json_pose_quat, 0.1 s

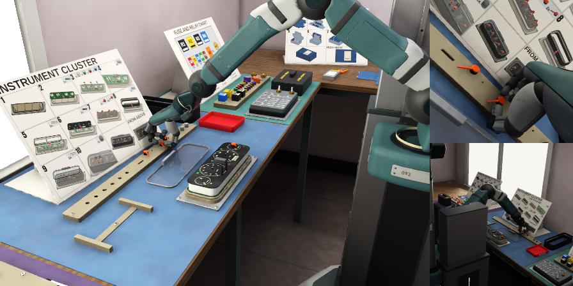R 121 -673 9, 0 -7 -100, 7 -100 7, 11, tips 18 29 106, 18 66 107, 6 43 74. Base. Camera 1002 -103 514, -82 -37 -43, -41 91 -1
{"arm": {"position": [0.121, -0.673, 0.009], "rotation": [0.035, 0.999, 0.035, 0.000], "gripper": 0.011, "thumb": [0.018, 0.029, 0.106], "index": [0.018, 0.066, 0.107], "middle": [0.006, 0.043, 0.074]}, "base": [0.000, 0.000, 0.000]}

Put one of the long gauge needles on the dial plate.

{"arm": {"gripper": 0.005, "thumb": [0.018, 0.033, 0.106], "index": [0.019, 0.061, 0.107], "middle": [0.006, 0.043, 0.075]}}
